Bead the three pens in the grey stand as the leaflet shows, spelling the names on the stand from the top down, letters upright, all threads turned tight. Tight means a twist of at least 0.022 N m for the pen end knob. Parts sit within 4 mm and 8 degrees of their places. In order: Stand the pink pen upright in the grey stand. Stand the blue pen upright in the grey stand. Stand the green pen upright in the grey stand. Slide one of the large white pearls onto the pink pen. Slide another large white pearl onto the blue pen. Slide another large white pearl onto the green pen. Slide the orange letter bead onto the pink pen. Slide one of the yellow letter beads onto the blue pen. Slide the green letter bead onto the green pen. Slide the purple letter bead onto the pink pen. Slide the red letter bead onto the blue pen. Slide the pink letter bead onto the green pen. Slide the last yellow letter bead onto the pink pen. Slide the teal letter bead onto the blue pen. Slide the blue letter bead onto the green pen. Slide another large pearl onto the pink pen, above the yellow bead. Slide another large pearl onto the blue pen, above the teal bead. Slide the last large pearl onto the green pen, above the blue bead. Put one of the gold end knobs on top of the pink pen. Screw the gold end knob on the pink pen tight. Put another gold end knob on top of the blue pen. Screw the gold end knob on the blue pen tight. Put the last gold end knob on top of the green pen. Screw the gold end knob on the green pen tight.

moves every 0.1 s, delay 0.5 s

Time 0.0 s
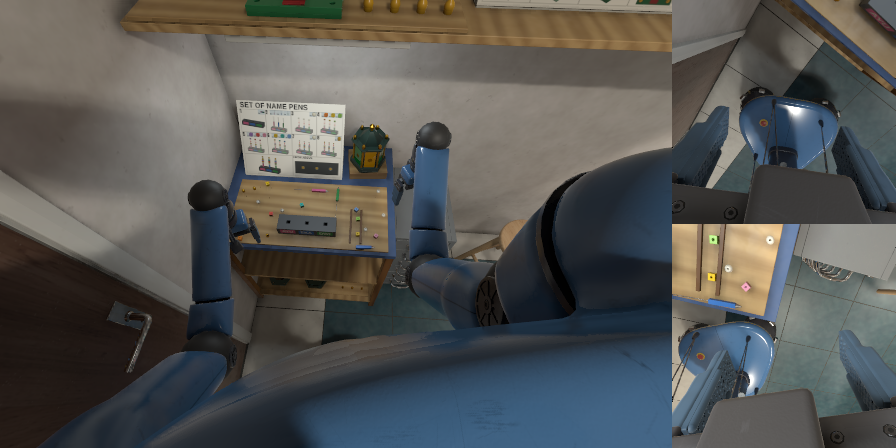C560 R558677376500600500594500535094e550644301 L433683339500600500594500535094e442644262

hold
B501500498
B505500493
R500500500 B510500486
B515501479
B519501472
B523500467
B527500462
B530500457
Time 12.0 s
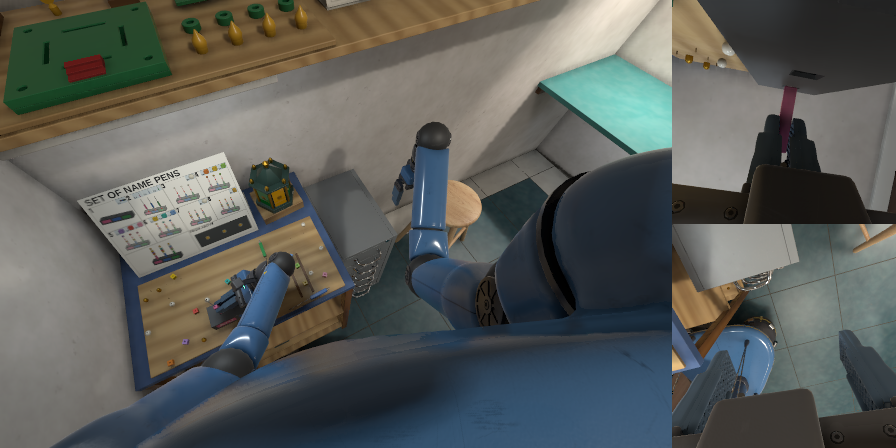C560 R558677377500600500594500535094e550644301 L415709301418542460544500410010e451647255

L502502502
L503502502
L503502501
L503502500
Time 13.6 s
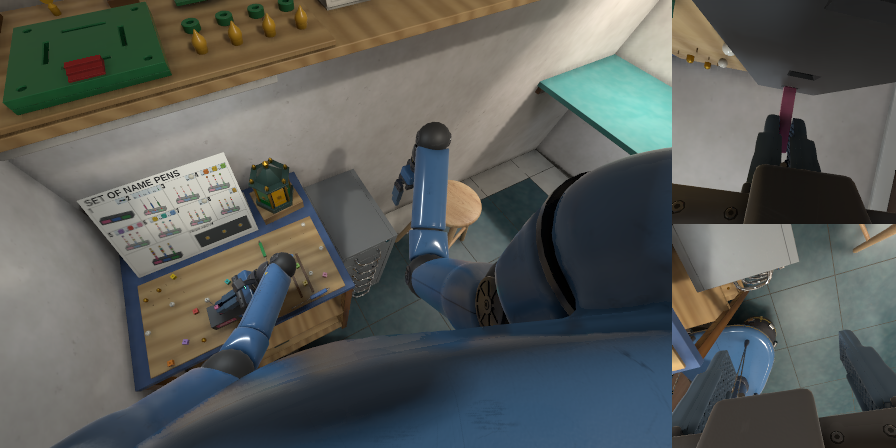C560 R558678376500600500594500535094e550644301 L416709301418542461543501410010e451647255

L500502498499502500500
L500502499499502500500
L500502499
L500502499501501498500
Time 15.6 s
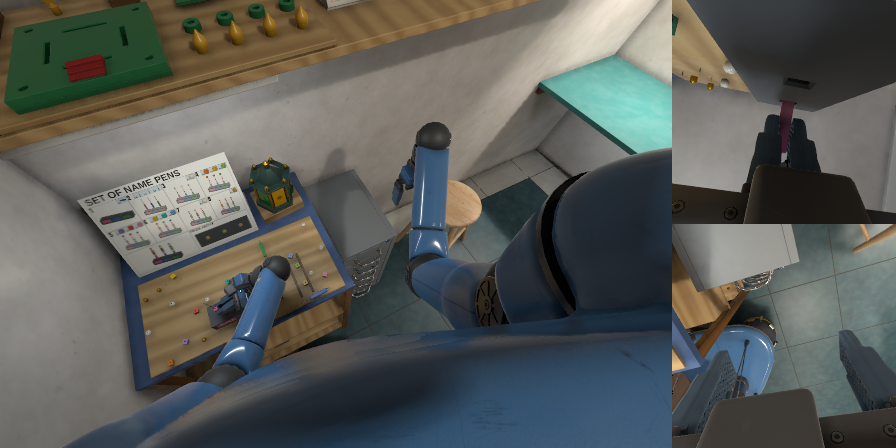C560 R558678377500600500594500535094e550644301 L415713301422553467540502408010e449649248

L500500500500500500500
hold
hold
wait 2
L500501501499499502500
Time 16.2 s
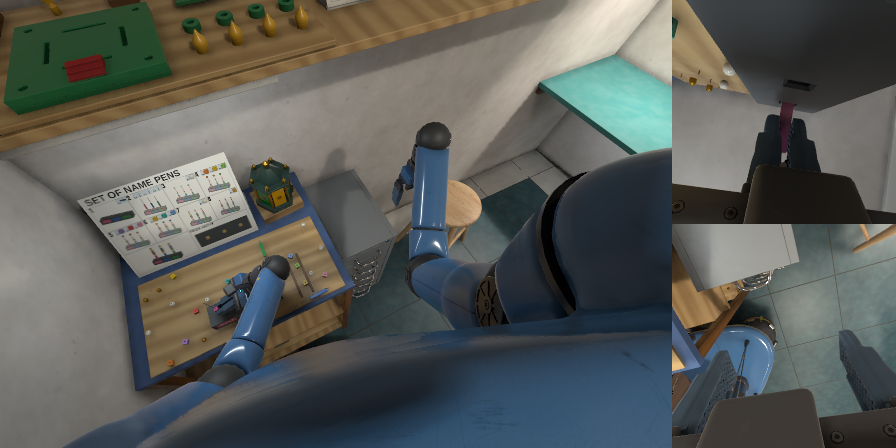C560 R558678377500600500594500535094e550644301 L415713301422553467540502409010e449649248

L501501501497498504500
L501502501497498504500
L501503501498499503500
L500503500
L500501500500500500518
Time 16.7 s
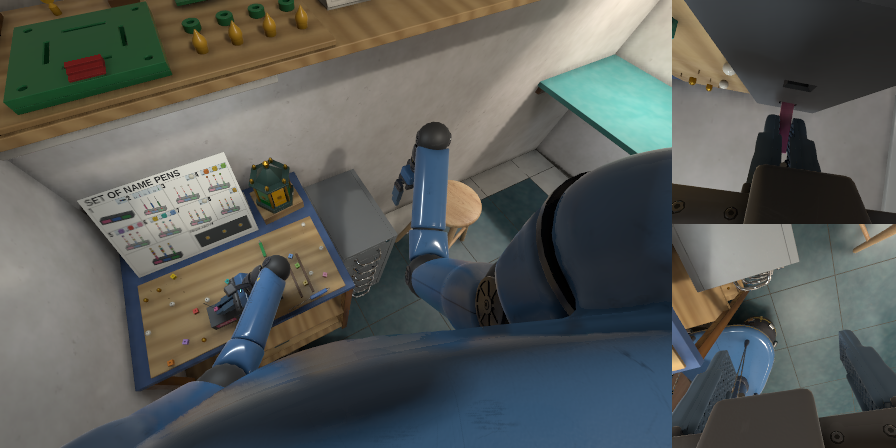C560 R558678376500600500594500535094e550644301 L415713301422553467540502409010e449649249

hold
hold
hold
hold
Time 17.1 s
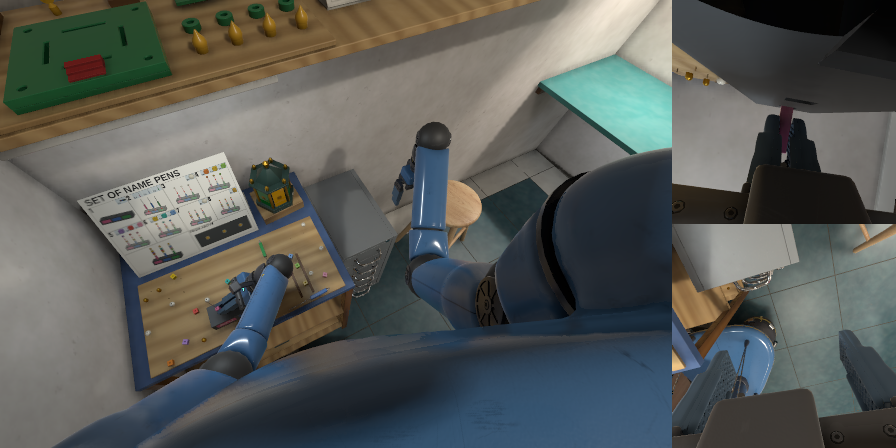C560 R558678376500600500594500535094e550644301 L415714301420547462543500410010e450647254

hold
hold
hold
hold
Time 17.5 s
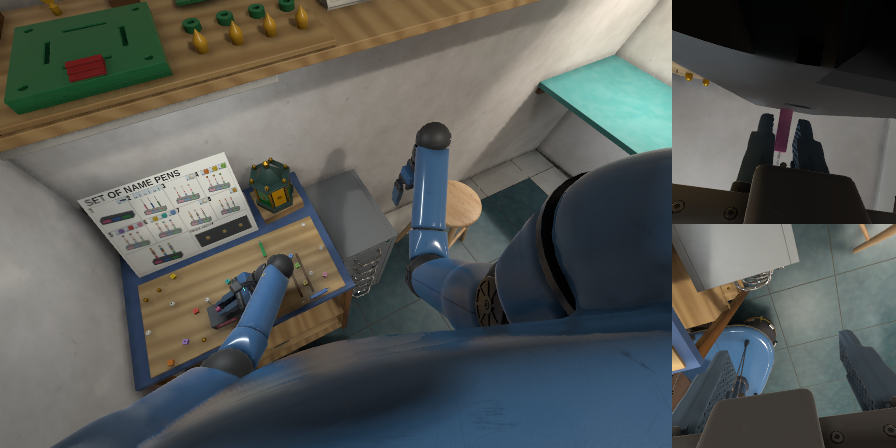C560 R558678377500600500594500535094e550644301 L415714301420547462543500410027e450647255

hold
L500500499
hold
hold
hold
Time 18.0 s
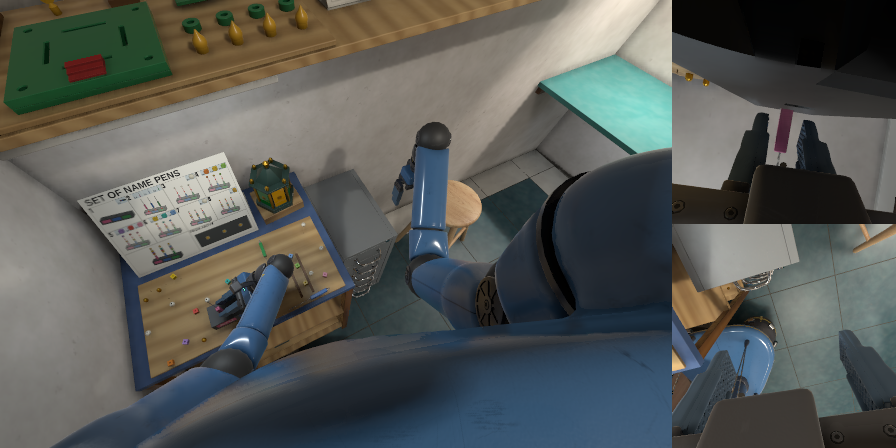C560 R558678376500600500594500535094e550644301 L415714301420547462543500410028e450647255

L508498504503500495500
L518496508505500489500
L529496511509500482500
L538498512512499476500
L544501511514499471500
L547503509515499469500
L548505507515499468500
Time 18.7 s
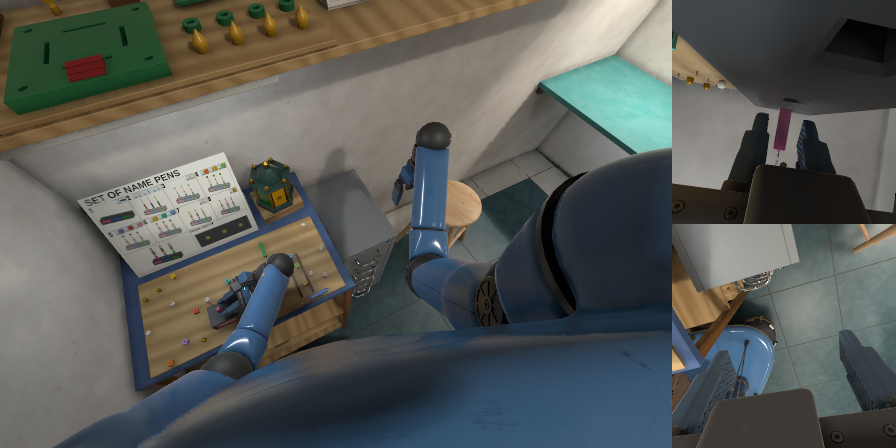C560 R558678376500600500594500535094e550644301 L418714302423552464543500410028e450647254

L548506507515499468500
L549506508516499468500
L549505508517498467500
L550504508517498467500
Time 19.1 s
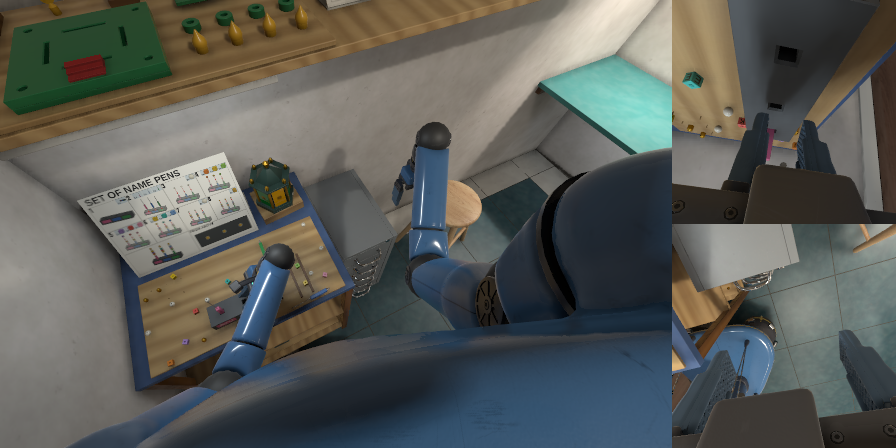C560 R558678376500600500594500535094e550644301 L435713307449583476544501410028e449649246

L549503508516498468500
L547502507516499469500
L542503506515499472500
L527508504510498481500
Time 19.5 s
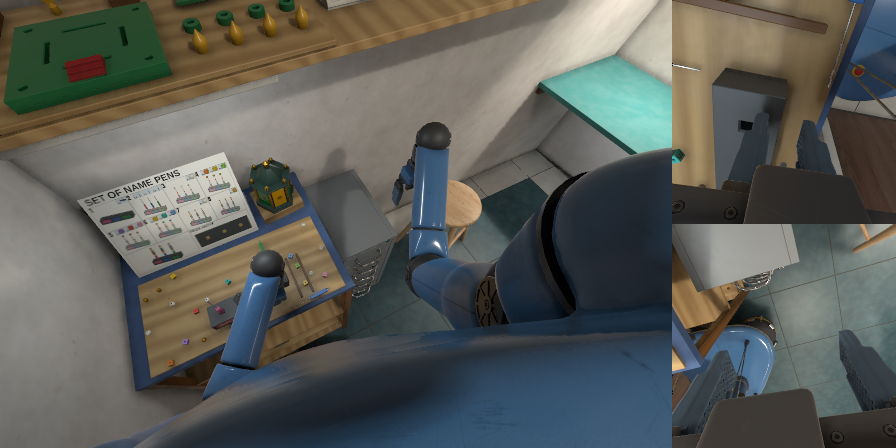C560 R558678376500600500594500535094e550644301 L457716311494600498545501411028e447651235

L512512503505499490500
L504509501
hold
hold
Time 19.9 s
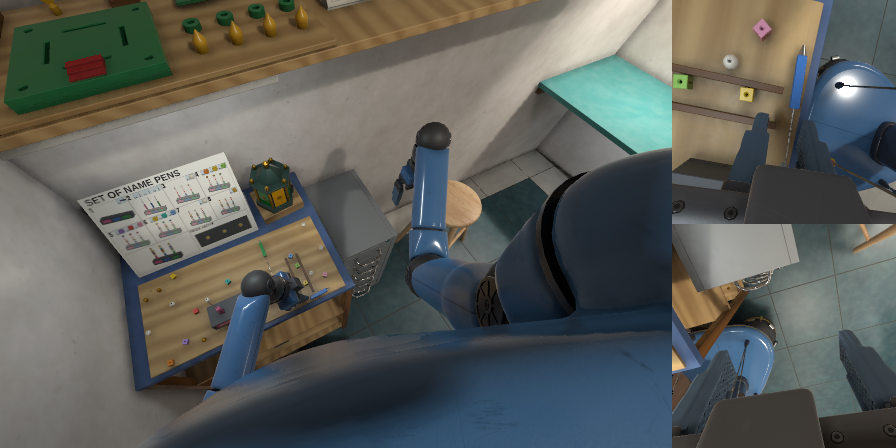C560 R558678377500600500594500535094e550644301 L478717314539590521546500411028e445652224

L500500499
L500501499
L501507499500499500500
L501513500
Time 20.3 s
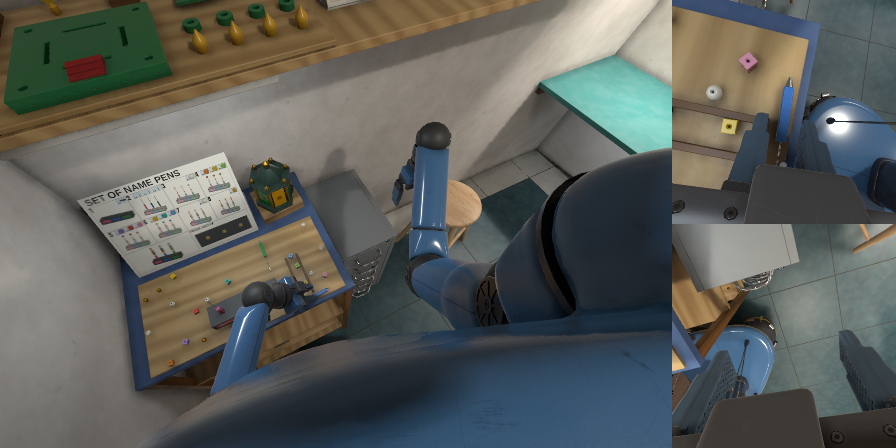C560 R558678376500600500594500535094e550644301 L483720315551582527547500412028e445651222

L501513500
L500510500500500500480
L500506500
hold
hold
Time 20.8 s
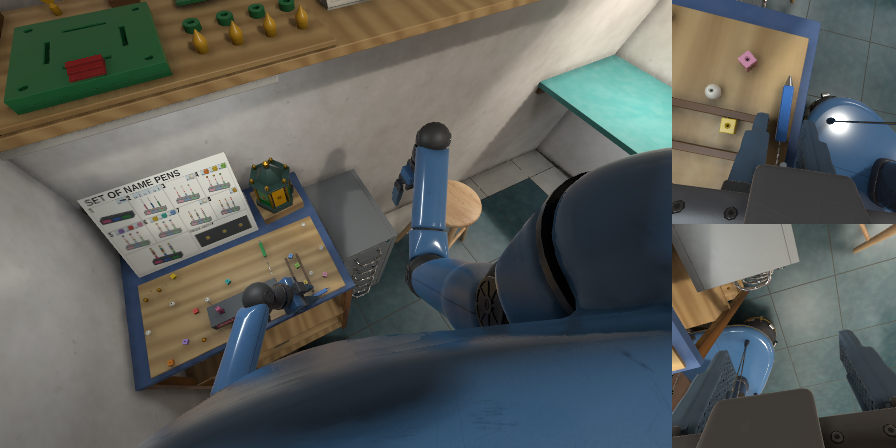C560 R558678377500600500594500535094e550644301 L483722315550582527548500412028e445651222

hold
hold
L499491500500501501497
L497481499499503503497
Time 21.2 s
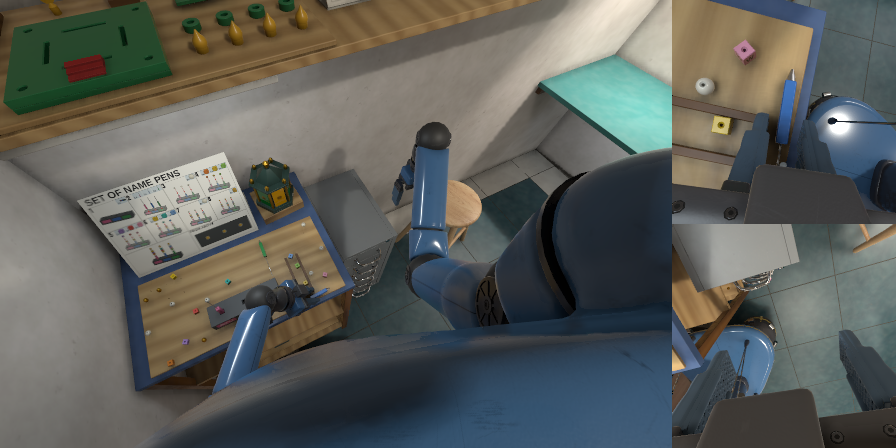C560 R558678376500600500594500535094e550644301 L483726314550582527548500412023e445652223

L489479495496511510497
L479481491493520518497
L473484491492524523500
L471486491493526525500
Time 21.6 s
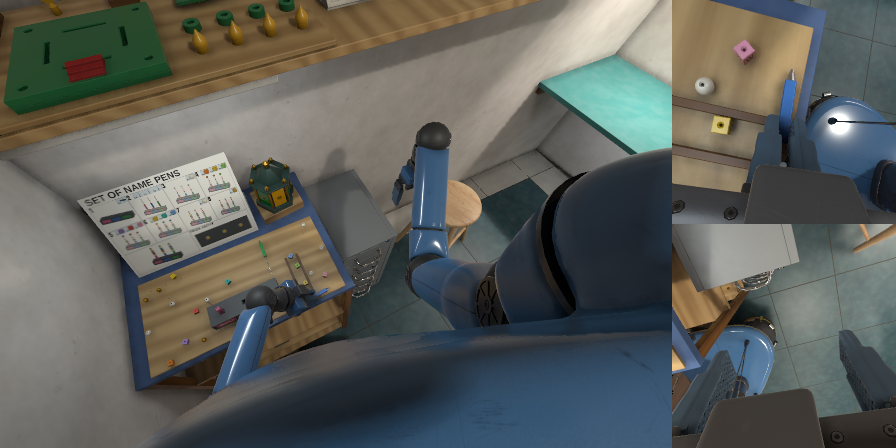C560 R558678376500600500594500535094e550644301 L483726314550582527548500412010e445652223

L470486492496527525500
L470485493499527526500
L470485494502526526500
L470485495504526526500
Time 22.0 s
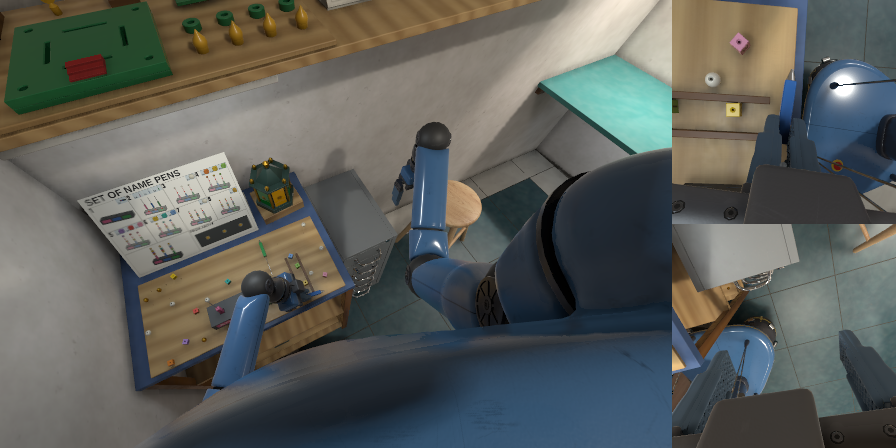C560 R558677377500600500594500535094e550644301 L477717312538592513529501404010e445652225

L470487496506526525500
L470488498509526525500
L471489499512526524500
L473490500514526522500
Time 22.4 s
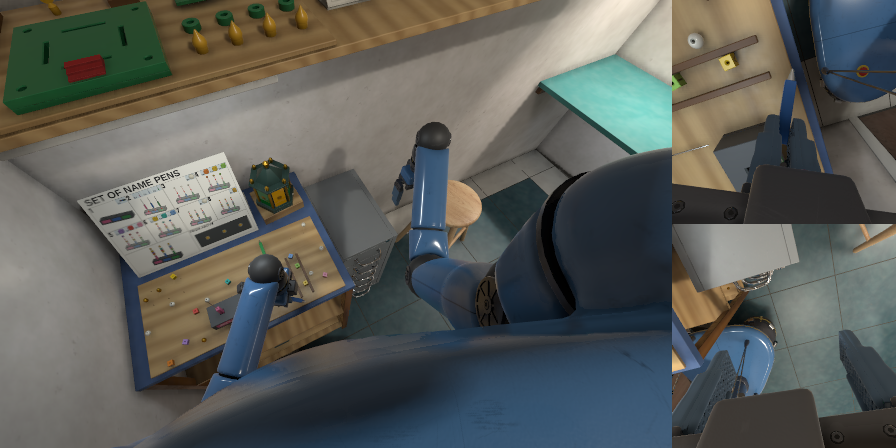C560 R558678376500600500594500535094e550644301 L464711309502600501489501401010e446652230

L474492501516526520500
L474493501518526518500
L475496500520525516500
L476500499519523513500
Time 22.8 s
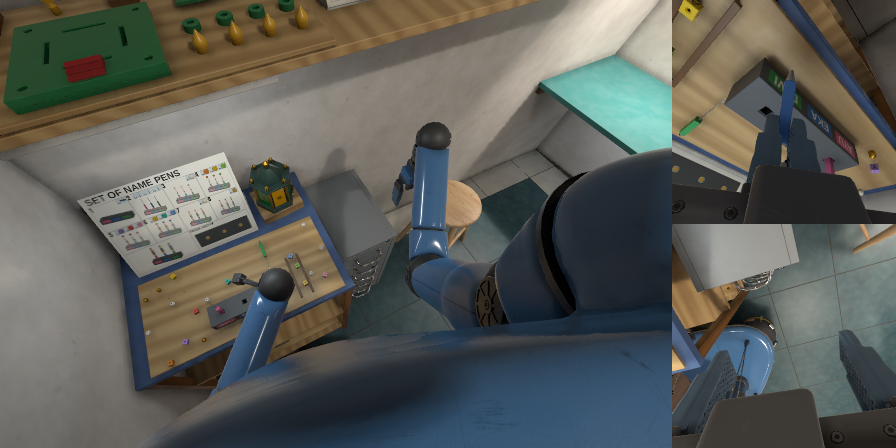C560 R558678376500600500594500535094e550644301 L451705308469593519451501413010e444652223

L482504497513516508500
L488506497506508504500
L492505499503503501500
L496502500
